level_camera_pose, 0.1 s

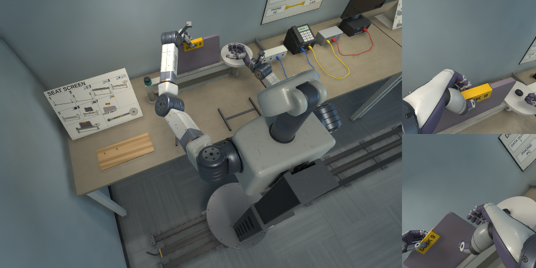R 165 884 1024, -97 7 22, 21 -4 98, 58, tips 15 11 124, 21 84 125, 4 83 125, -12 84 122, -27 86 110. L -42 837 1029, 58 78 24, 34 4 -94, 18, tips 15 -30 124, 21 -64 125, 4 -63 125, -12 -62 121, -27 -61 109. Base. Camera 1962, 1 87 49, 100 -1 0
R541721506403507522521496598058t500500500i500500500m500500500r500500500l500500500 L489709507558578524534504406018t500500500i500500500m500500500r500500500l500500500 B500500500

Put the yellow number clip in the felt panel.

L489710507555580523534504406004t498473490i499517494m500507497r500505498l500501500
